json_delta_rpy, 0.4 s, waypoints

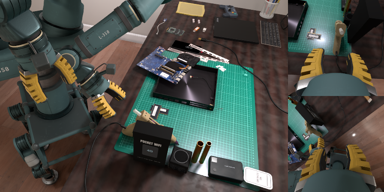R 531 8 296, 17 18 -97, 27 -95 -12, 49. L 483 166 113, 52 47 -71, 67 -74 0, 55. Camera 947 -8 653, -61 36 -71, 47 88 4

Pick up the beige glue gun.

{"right": {"position": {"x": -19.5, "y": -3.9, "z": -30.0}, "rotation": {"roll": 8.0, "pitch": -18.4, "yaw": 18.6}, "grip": 0.52}, "left": {"position": {"x": 37.6, "y": 24.4, "z": -47.9}, "rotation": {"roll": -0.4, "pitch": 0.1, "yaw": 4.0}, "grip": 0.61}}
